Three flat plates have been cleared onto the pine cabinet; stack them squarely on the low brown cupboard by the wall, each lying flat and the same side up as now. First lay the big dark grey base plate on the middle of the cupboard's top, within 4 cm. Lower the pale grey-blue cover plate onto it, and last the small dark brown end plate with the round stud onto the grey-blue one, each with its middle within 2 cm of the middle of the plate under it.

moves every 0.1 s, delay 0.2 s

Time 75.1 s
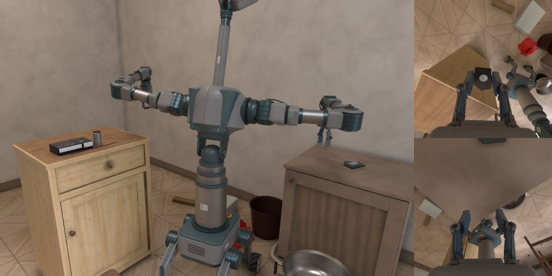C516 R662605609500600499521499402053e648557531 L409575719500600500599500485037e386540646

B495499422
B495499419
B495499418
B495499419
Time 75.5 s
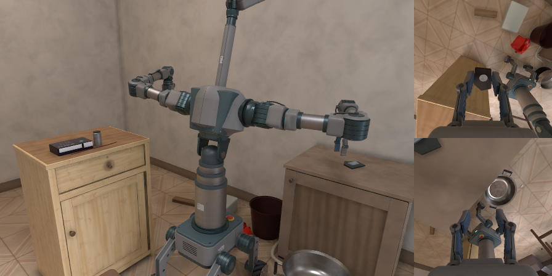C516 R666605570500600499498499400053e633557497 L445575736500600500593500463037e405540670

B495499421
B496499423
B496499426
B496499430
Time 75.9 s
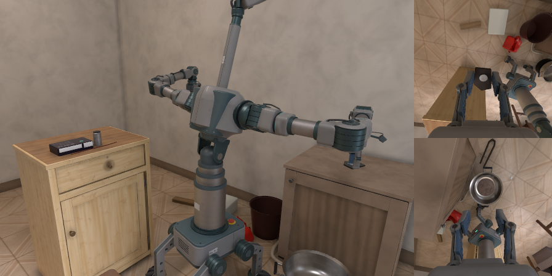C516 R660605531500600500474500403053e611557468 L485575744499600500582500442037e430540690

B496499438
B496499444
B497499451
B498499459
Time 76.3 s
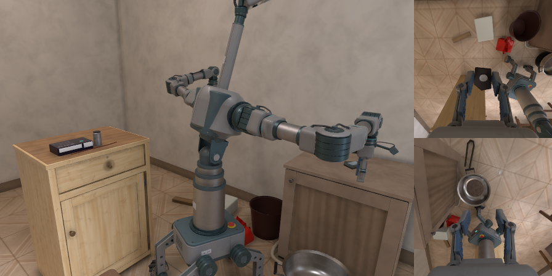C516 R649605500499600500456500410053e589557448 L518575743499600500569500427037e454540700

B498500468
B498500479
B499500488
B501500494
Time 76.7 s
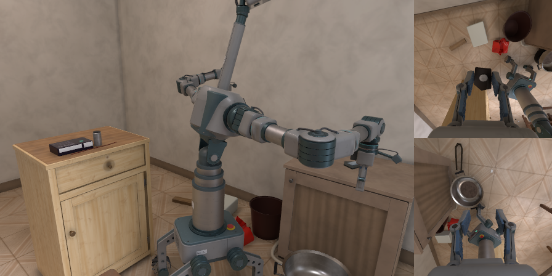C516 R641605486499600500448500415053e576557440 L535575740499600500561501421037e467540704

B502501490
B503503479
B505506467
B508508456
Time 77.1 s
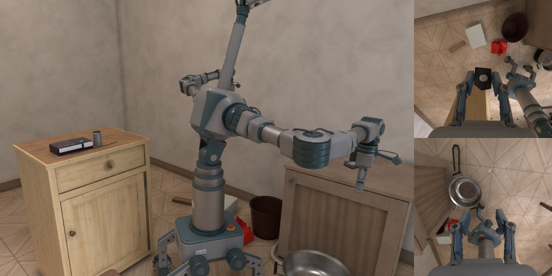C516 R638605481499600500444499417053e571557438 L542575740500600500558500419037e472540706

B510509446
B511510437
B511511431
B512511427
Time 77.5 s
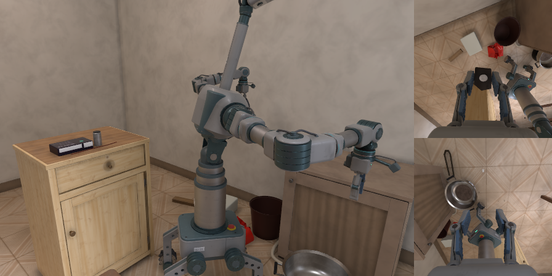C516 R626605466499600500432499427053e553557433 L571575737500600500545500411037e497540714

B513511424
B514512421
B513512423
B513512427
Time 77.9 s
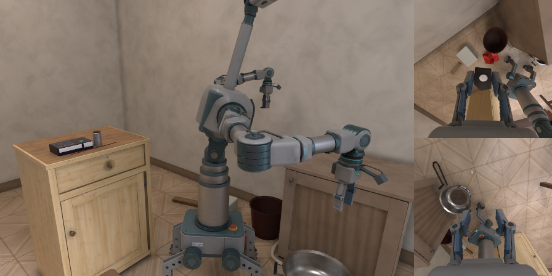C516 R604605447499600500417499444053e525557432 L612575723500600500523500403037e535540718

B512511432
B510509438
B509508447
B507507457
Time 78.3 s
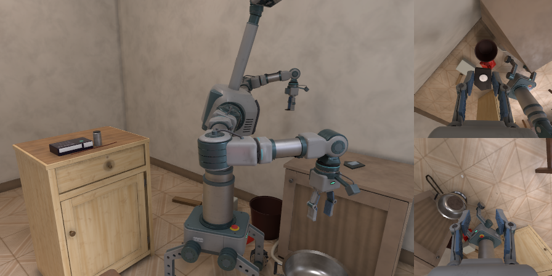C516 R581605435499600500407499462053e501557436 L646576704499600500503500400037e569540714

B505505468
B503503480
hold
hold
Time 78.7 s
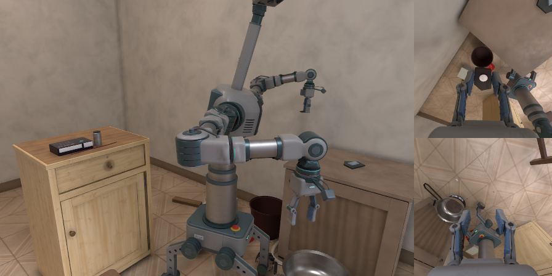C516 R569605431499600500404499472053e489557440 L660575691500600500493500400037e585540710

hold
hold
hold
L507507491500497500500
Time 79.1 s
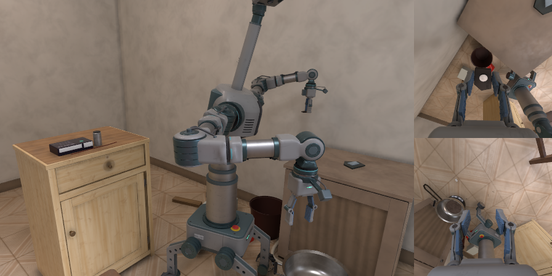C516 R568605431499600500404499472053e489557440 L660575691500600500492500400037e585540710

L516516482500495500500
L524524474500493500500
L528527470500491499500
L528528469500491499500
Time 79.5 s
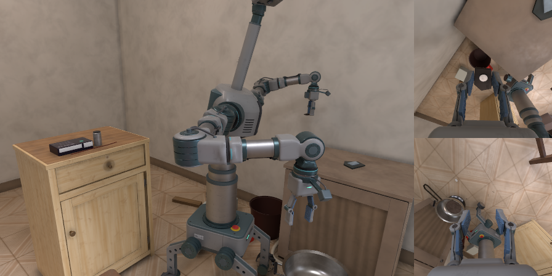C516 R568605431499600500404499472053e489557440 L667582684499600500499500400037e593545708

L528528469500491499500
L528528469500491499500
L528528469500491499500
L528528470500491499500
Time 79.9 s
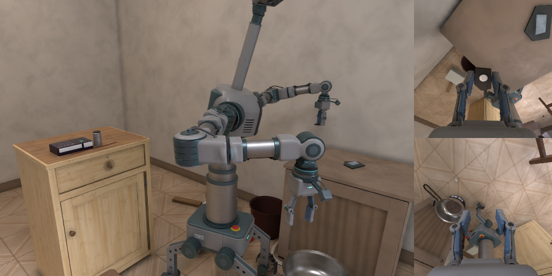C516 R568605431499600500404499472053e489557440 L680594671499600500513500401037e608559701

L528528469500491499500
L528528469500491499500
L529528469500491499500
L528528470500491499500e526517466
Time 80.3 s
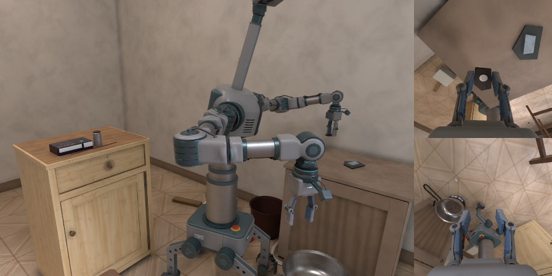C516 R568605431499600500404499472053e489557440 L692607658499600500526500404037e621571689

L527526471500491499500
L522521476500493499500
L516515482500495499500
L508507491
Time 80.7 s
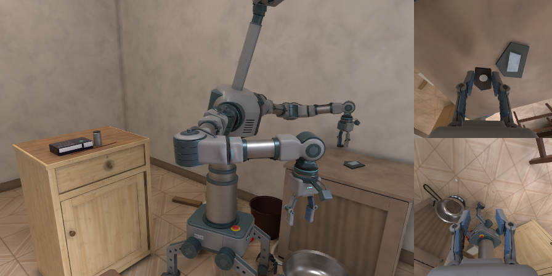C516 R568605431499600500404499472053e489557440 L704619645499600500538500408037e631577675

hold
L500498501500500499500
L499498501
L500499499
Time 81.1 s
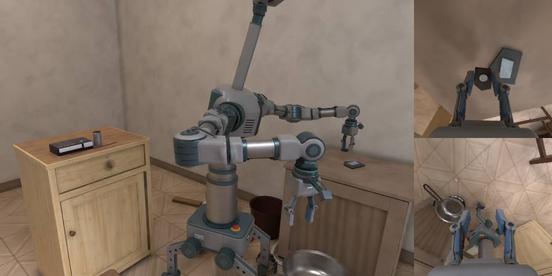C516 R568605431499600500404499472053e489557440 L706621643500600500540500408037e632578672

L504503491
L508509480
L512513471
L514515468
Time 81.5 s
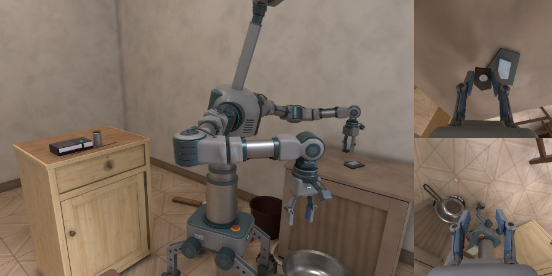C516 R568605431499600500404499472053e489557440 L709623639500600500540500408037e634579668

L511514474
L506512484
L502512493
L500512498
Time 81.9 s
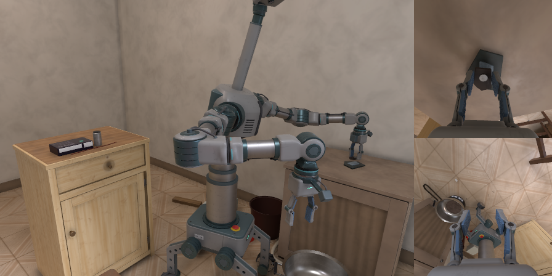C516 R568605430499600500404499472053e489557440 L714630628500600500540500408037e639582657

L499512499
L499511500
L499506501
hold
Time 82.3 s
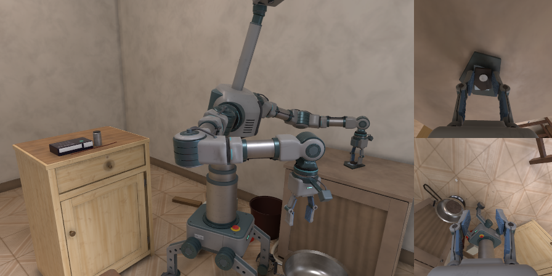C516 R568605431499600500404500472053e489557440 L714635627500600500540500408037e639583655

hold
hold
L499501501
L499498501500500500518
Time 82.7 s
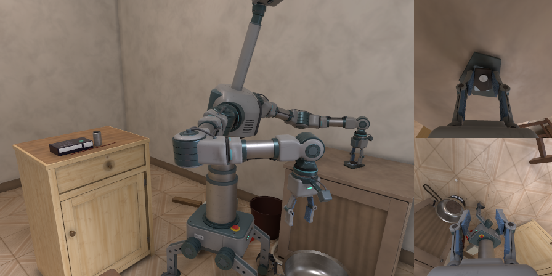C516 R568606430499600500404499472053e489557440 L714635627500600500540500409037e639584655

L499497501
hold
hold
L499496501
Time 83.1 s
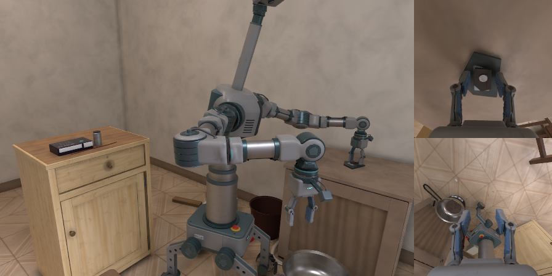C516 R568605431499600500404499472053e489557440 L714635627500600500540500409055e639584655

L499487501
L499475500
L495468499
L490466497
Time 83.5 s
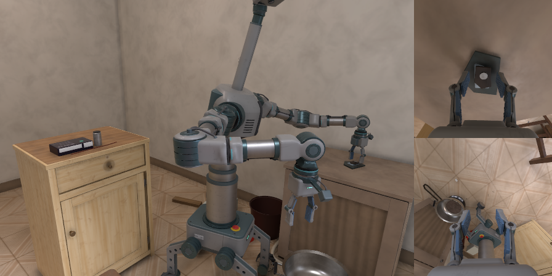C516 R568605431499600500404499472053e489557440 L714630627500600500540500409055e639582656

L481465494e498491512
L473465491499499501500
L469466491
L469468491e496488515
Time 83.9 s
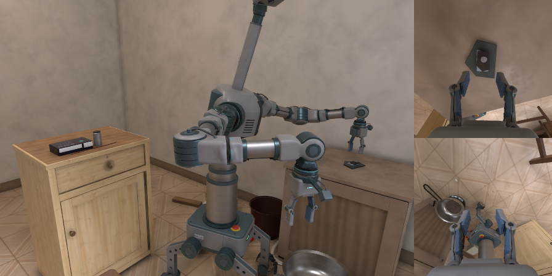C516 R568605431499600500404499472053e489557440 L707615624501600500541500409055e637578662

L475473492e498483513
L482480494e499485508
L490490497e501492502
hold
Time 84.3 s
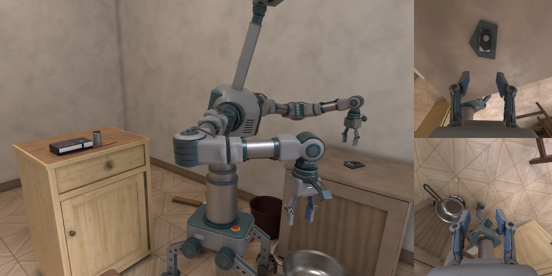C516 R568605431499600500404499472053e489557440 L696604621500600500541500409055e636573669

hold
hold
hold
hold
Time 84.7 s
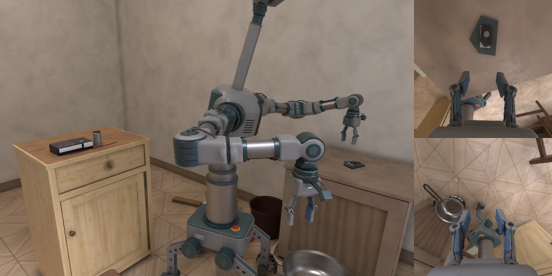C516 R568605431499600500404499472053e489557440 L695603621500600500541500409055e636572669

hold
hold
hold
hold
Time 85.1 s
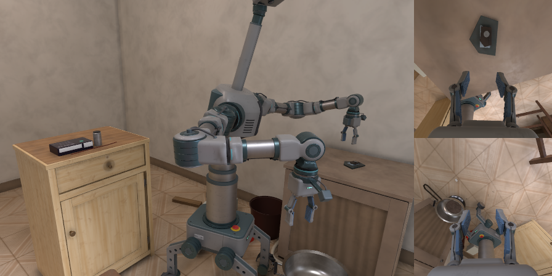C516 R568605431499600500404499472053e489557440 L695603621499600500541500409055e636572669

hold
hold
hold
hold
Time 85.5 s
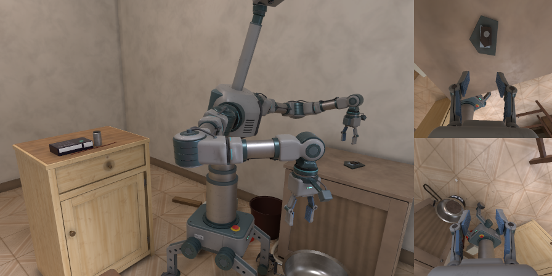C516 R568605431499600500404499472053e489557440 L695603621500600500541500409055e636572669

done
